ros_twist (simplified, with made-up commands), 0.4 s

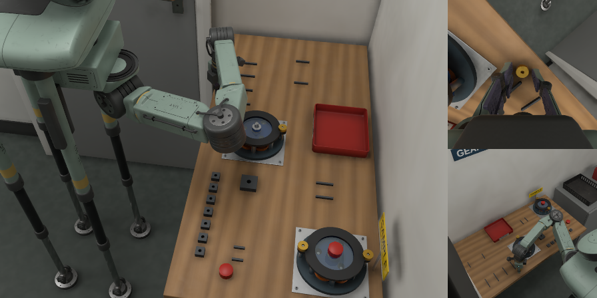R 487 206 32, 0 0 -100, -70 72 0, 37. Base. Camera 666 -957 1140, -10 65 -76, 99 15 0

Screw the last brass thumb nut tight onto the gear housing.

twist: {linear: {x: 0.001, y: 0.000, z: -0.022}, angular: {x: 0.00, y: 0.00, z: 0.00}}
gripper: {position: 0.037}
cmd_vel: {linear: {x: 0.000, y: 0.000}, angular: {z: 0.000}}
